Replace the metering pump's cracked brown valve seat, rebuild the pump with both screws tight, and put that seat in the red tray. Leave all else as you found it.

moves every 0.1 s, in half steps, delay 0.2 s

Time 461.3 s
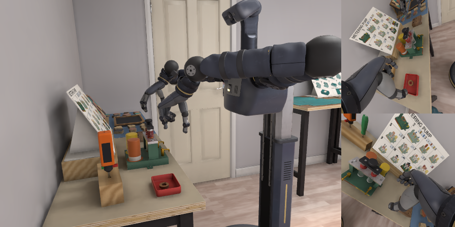C512 R478557546500600502405500470070t515504624i521589626m504590625r487590622l472591609e507525632 L501557449499600500575500434047t515496623i515410624m506457574r490460566l478461559e584505388

hold
hold
hold
hold
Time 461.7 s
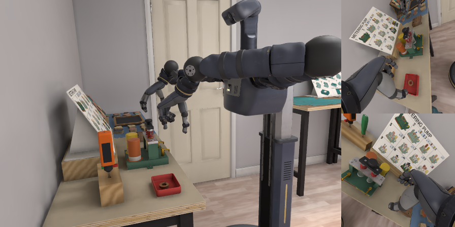C512 R478557546500600502405500470070t515504624i521589626m504590625r487590622l472591609e507525632 L500557449500600500575500434047t515496623i515410624m506457574r490460566l478461559e584505388

hold
hold
hold
hold
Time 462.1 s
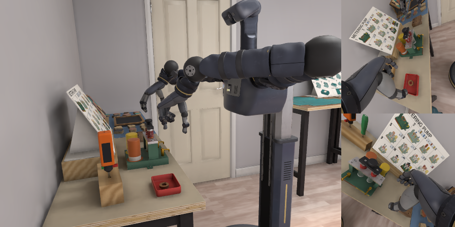C512 R478557546500600502405500470070t515504624i521589626m504590625r487590622l472591609e507525632 L500557449500600500575500434047t515496623i515410624m506457574r490460566l478461559e584505388

hold
hold
hold
hold
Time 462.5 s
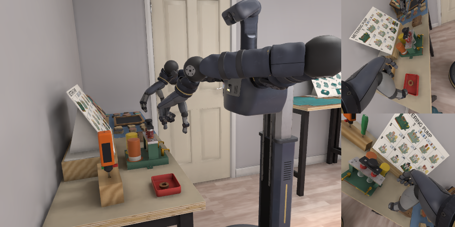C512 R478557546500600502405500470070t515504624i521589626m504590625r487590622l472591609e507525632 L500557449500600500575500434047t515496623i515410624m506457574r490460566l478461559e584505388

done
